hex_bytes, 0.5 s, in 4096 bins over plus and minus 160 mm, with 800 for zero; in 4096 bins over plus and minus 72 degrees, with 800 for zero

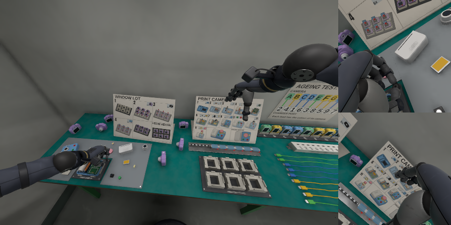R 261 270 347, 0 100 0, -11 0 99, 96, tips 15 -12 123, 21 106 124, 4 106 125, -13 107 122, -28 104 102. L -345 600 301, 10 99 0, -8 0 -100, 3, tips 17 -34 106, 19 -57 108, 7 -45 63, -10 -43 56, -22 -42 51. Base. Camera 657, 0 65 76, 100 0 0

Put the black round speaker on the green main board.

80080080080080080000080080080080080080080080080080080080080080080043089D7FB800800800FE7800800800800800800800800800800800800800800800800800800
